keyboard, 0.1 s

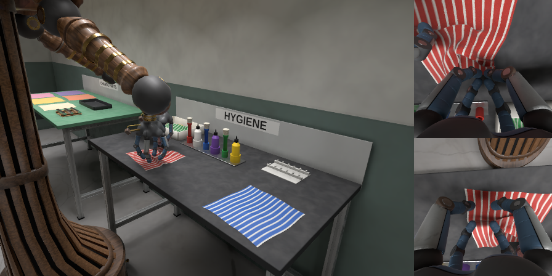R -252 485 1108, 0 100 0, 8 0 100, 56, tips 0 -38 179, 38 0 179, 0 38 179, -38 0 179. L -239 478 1293, 0 100 0, -100 0 8, 13, tips 0 16 179, 16 0 178, 0 -16 179, -16 0 178. Base. Camera 529, 1 33 94, 100 -2 0

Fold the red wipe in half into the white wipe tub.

R> f5 w1 x1 L> d2 f5 w1
